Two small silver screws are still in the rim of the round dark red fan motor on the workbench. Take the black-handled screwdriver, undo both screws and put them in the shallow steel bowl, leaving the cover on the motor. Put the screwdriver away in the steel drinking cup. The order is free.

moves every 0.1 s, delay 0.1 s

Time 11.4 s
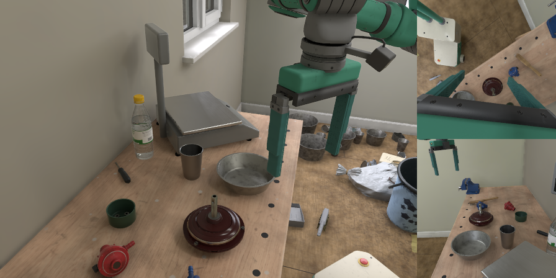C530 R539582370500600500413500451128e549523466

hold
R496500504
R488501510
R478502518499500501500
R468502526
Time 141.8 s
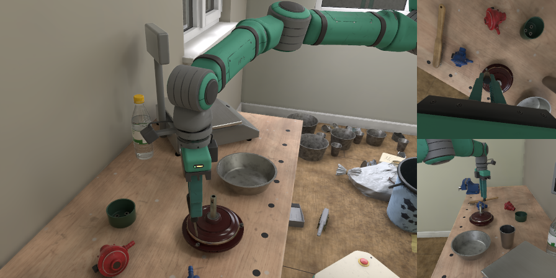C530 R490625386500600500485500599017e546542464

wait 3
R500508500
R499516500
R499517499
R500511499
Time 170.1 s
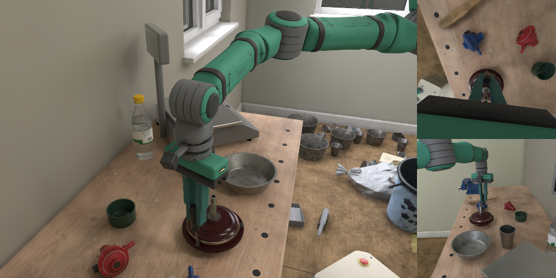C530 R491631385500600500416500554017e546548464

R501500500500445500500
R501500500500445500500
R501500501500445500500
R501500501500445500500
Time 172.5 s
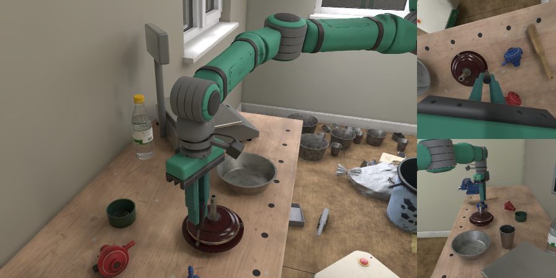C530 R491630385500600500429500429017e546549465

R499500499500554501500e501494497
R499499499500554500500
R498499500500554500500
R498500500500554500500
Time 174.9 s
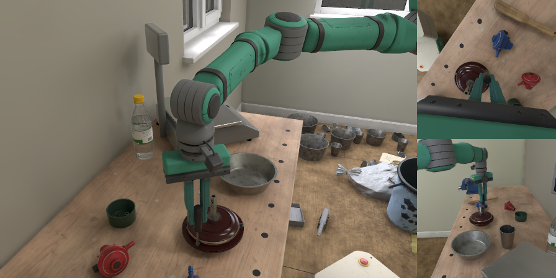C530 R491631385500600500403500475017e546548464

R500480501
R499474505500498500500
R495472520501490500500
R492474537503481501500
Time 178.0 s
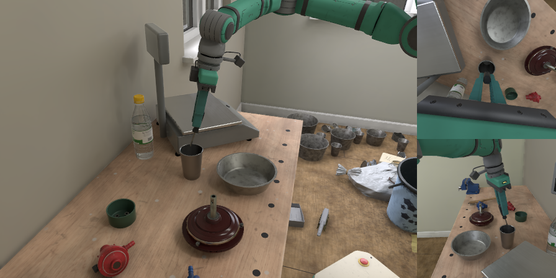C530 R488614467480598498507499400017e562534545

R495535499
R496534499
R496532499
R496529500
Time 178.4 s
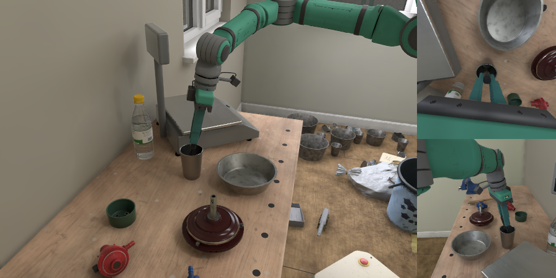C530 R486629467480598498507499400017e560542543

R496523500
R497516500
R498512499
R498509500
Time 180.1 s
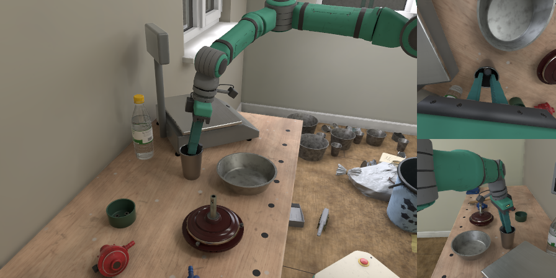C530 R485634467479598498508500400022e559545543

R506466481499515498500
R503481467499524498500
R500497458498529498500
R498506455498532497500
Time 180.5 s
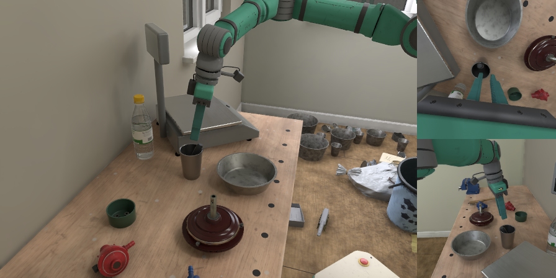C530 R488621459481598500488498401022e557537537

R498510454498533497500
R498510453498533497500
R498510454498533498500
R498509453498533498500
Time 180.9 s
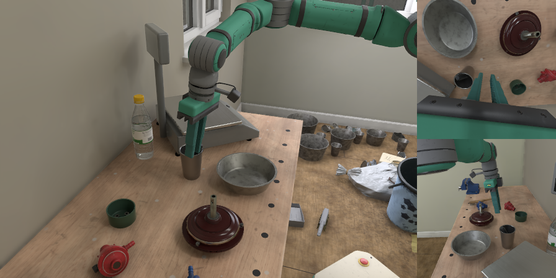C530 R486624440487599505443497418022e548540516

R499509453498533498500
R498510453498533498500
R498510453497533498500
R500509453497533498500
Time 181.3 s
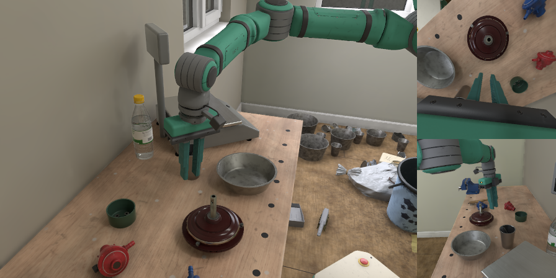C530 R485628420494600508411498455022e544544494

R502509453498533498500
R506510454497532499500
R511510455497532501500
R512514462497532501500
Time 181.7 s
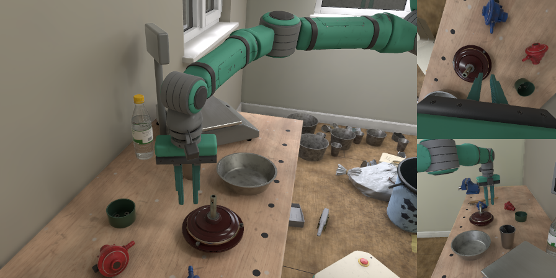C530 R486632400500600505400500502022e544550472

R510520468497530501500
R506522480497525501500
R503518487498517501500
R500511494499510501500
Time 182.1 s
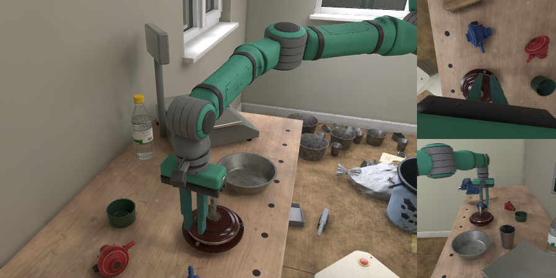C530 R490640386501600501410500544022e546555462

hold
R500501501
R500500501
hold
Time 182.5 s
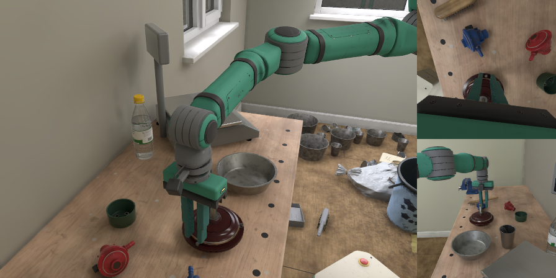C530 R490643384500600500414500552022e547557461

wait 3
R500507500
R500513500
R500515500
R500513500
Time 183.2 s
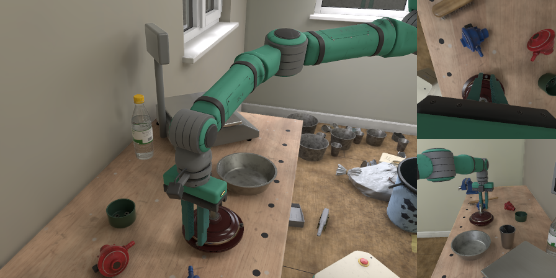C530 R490646384500600500414500551022e547558461

R500511500
R500509500
R500505500
hold
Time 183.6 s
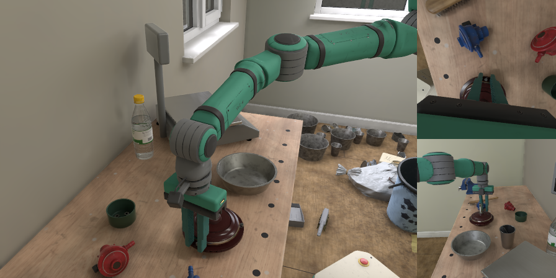C530 R490651384500600500414500551022e547561460

hold
R500499500500500500497
hold
hold
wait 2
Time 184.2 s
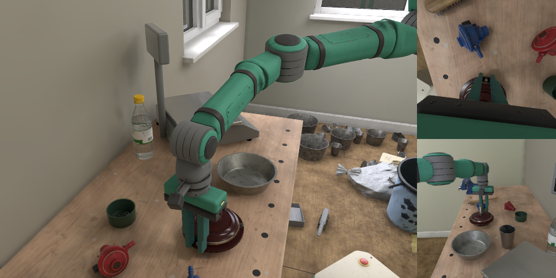C530 R490651384500600500414500551021e547561460

R500500500500500500497
hold
R500500500500500500497
hold
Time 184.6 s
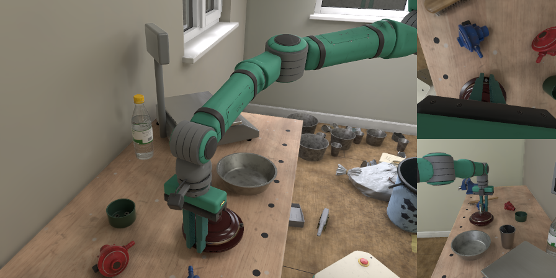C530 R490651384500600500414500551013e547561460

R500500500500500500497
hold
R500500500500500500497
hold
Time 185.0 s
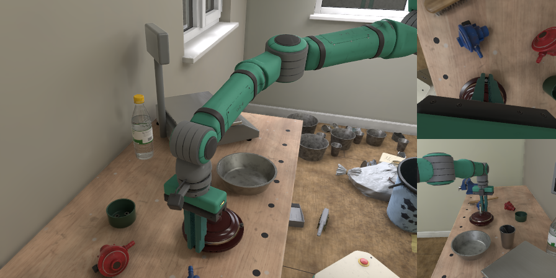C530 R490651384500600500414500551008e547561460

hold
R500498500
R500494500
R500490501
R500487501
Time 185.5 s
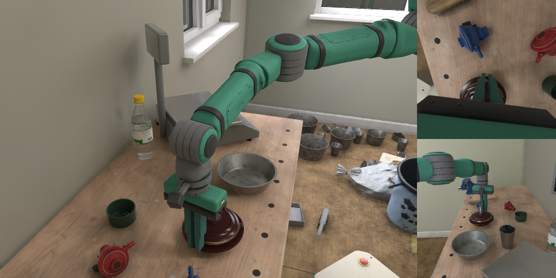C530 R490650384500600500414500551008e547561460

R500486500
R500487500
R500490500
hold
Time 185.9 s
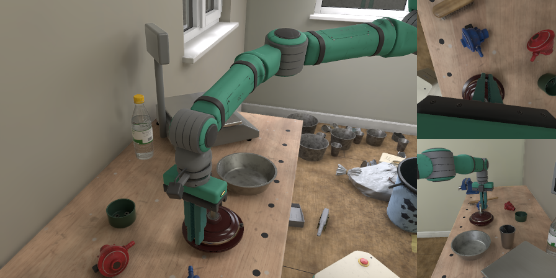C530 R490644384500600500414500551008e547558461

hold
hold
R502491503
R506482506500501500500
R520481512500504500500
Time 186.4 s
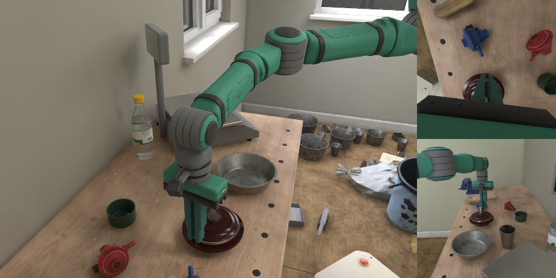C530 R490643384500600500414500551008e546556462

R536487516500507500500
R544494521500509500500
R546499525500510499500
R539501534500511499500
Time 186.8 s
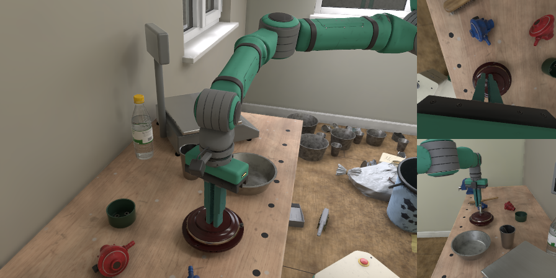C530 R503637390499600500419499559008e544550477

R530502543500511499500
R522502550500511499500
R517502553500511499500
R514502553500510498500
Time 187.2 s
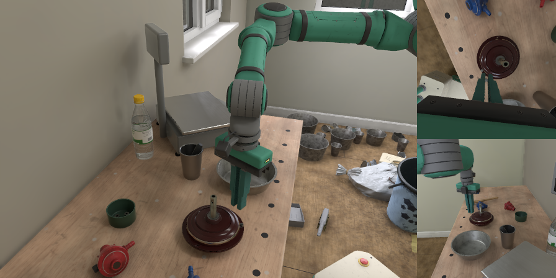C530 R517637407499600500429499571008e544546498

R514502553500510498500
R514502553500510499500
R515502553501510500500
R514506552501510499500
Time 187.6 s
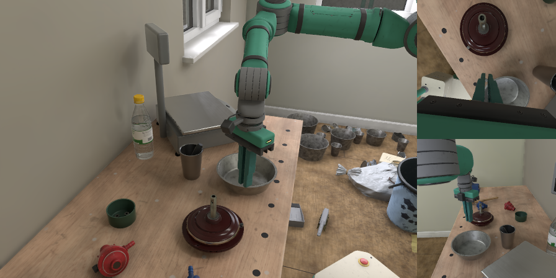C530 R523638430500600499441500581008e549545521

R513512548500509499500
R511526537500506499500
R509537523501503500500
R506536512
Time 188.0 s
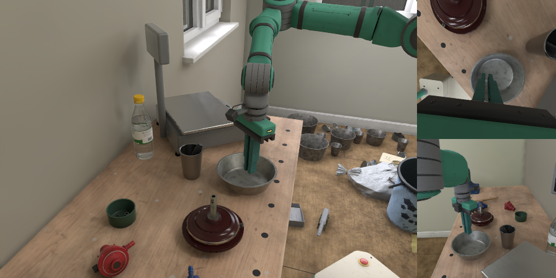C530 R529644449500600499451500587008e557546538

R503527506
R501517503500500500500
R500511501
R500506501
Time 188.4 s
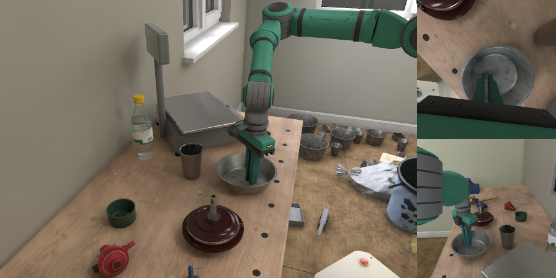C530 R531656453500600500452500588008e558553540

R500502500
hold
hold
hold
R500500500500500500513
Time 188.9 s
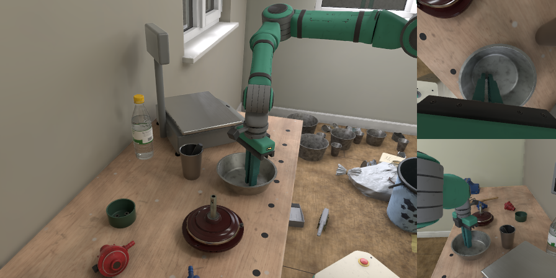C530 R531658453500600500452500588008e558554540

hold
hold
hold
R500498500
R500490500
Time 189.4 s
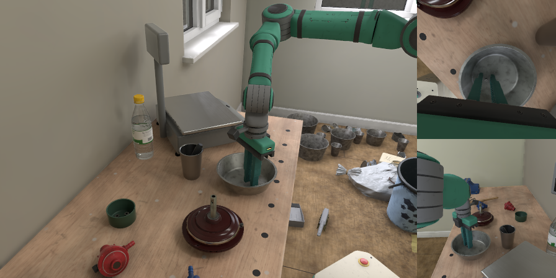C530 R531658453500600500452500588021e558554540

R500480500
R500467499
R499458496500501500500
R497461482500505500500
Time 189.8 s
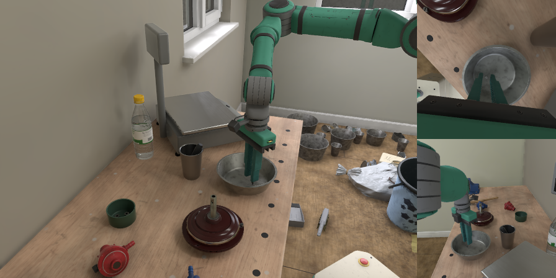C530 R531650453500600500452500588021e558549541

R494471466500509499500
R491483454500512499500
R490492450500513500500
R490497448500514500500
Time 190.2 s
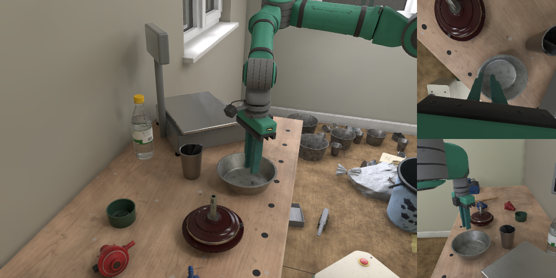C530 R528637440500600500463500593021e553542531

R490497448500514500500
R490497448500514501500
R490499448500513501500
R491507454500513501500
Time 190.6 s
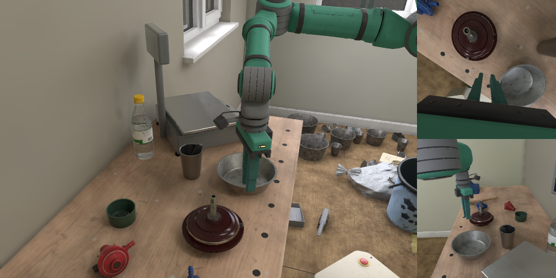C530 R524635418500600501483500598021e546544510

R493516462499513500500
R495518476499510500500
R498516488499506501500
R499509496500503501500
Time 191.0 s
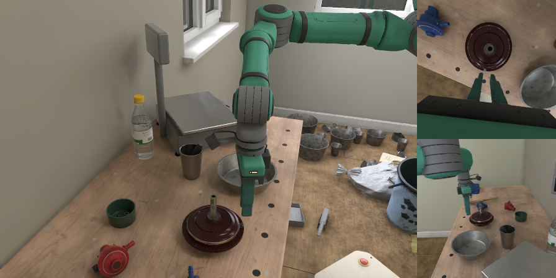C530 R520641402501600500501500600021e544548493

hold
R500500500
hold
hold
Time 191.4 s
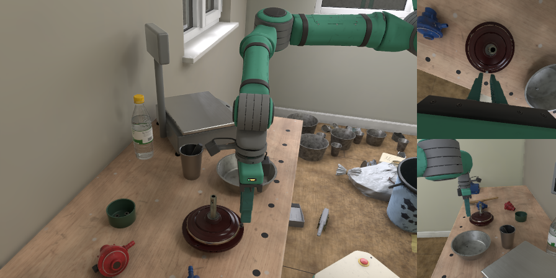C530 R520643401500600500503500600021e544550492

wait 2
R500507500
R500513500
R500515500
R500513501
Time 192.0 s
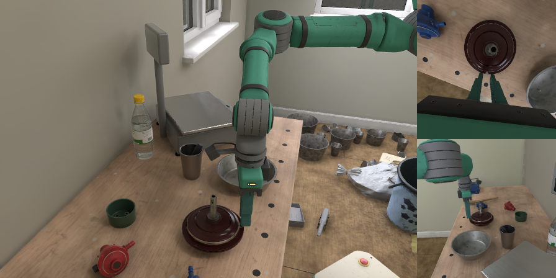C530 R520647401500600500503500600021e544551491

R500511501
R500509501
R500505500
hold
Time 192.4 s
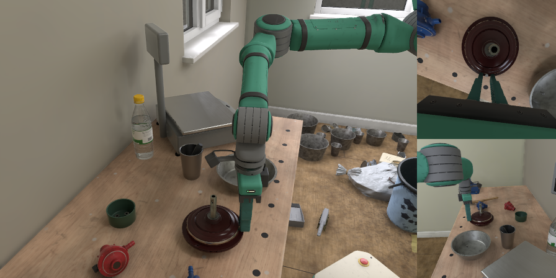C530 R520651401500600500503500600021e544554491

hold
R500500500500500500497
hold
R500500500500500500497
hold
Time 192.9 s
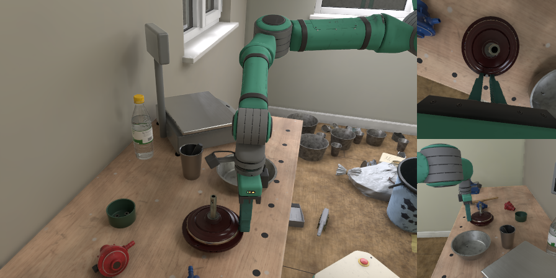C530 R520651401500600500503500600018e544555491

R500499500500500500497
hold
R500500500500500500497
R500500500
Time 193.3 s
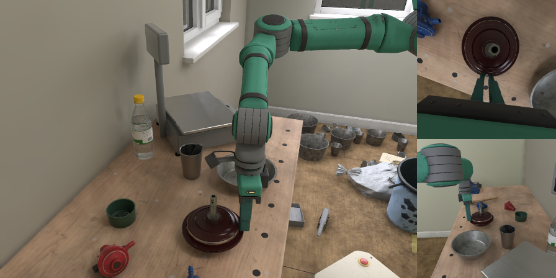C530 R520651401500600500503500600013e544554491

R500500500500500500497
hold
hold
hold
R500498500
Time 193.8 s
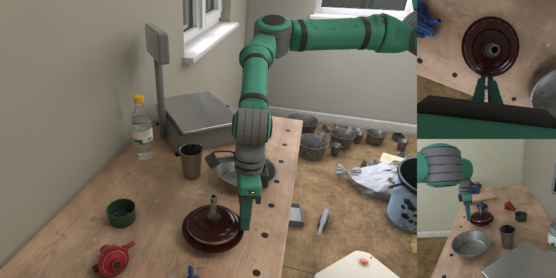C530 R520651401500600500503500600008e544554491

R500495500
R500491500
R500487500
R500486501
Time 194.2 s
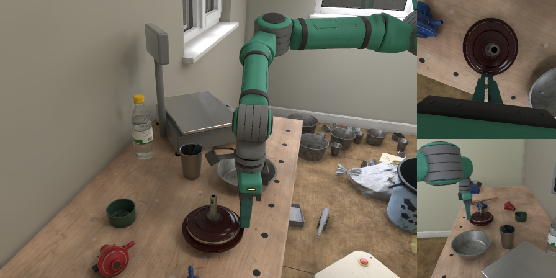C530 R520649401500600500503500600008e544553491

R500487501
R500490500
hold
hold
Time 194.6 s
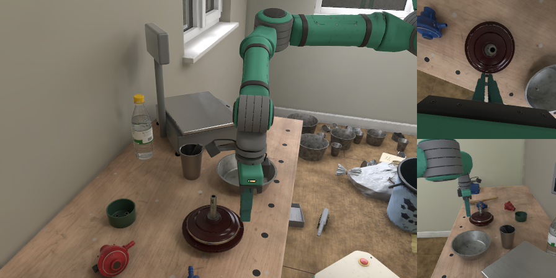C530 R520644401500600500503500600008e544550492

hold
R500491503
R500483508
R500482522
R500487535
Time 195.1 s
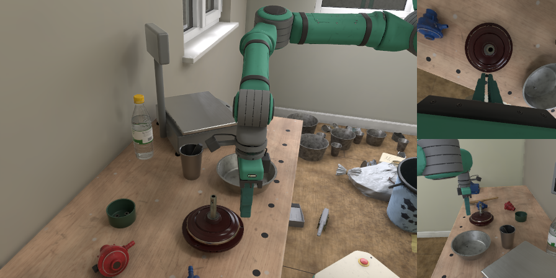C530 R520640402500600500503500600008e544548494

R500494546
R500500549
R499502552
R500502552
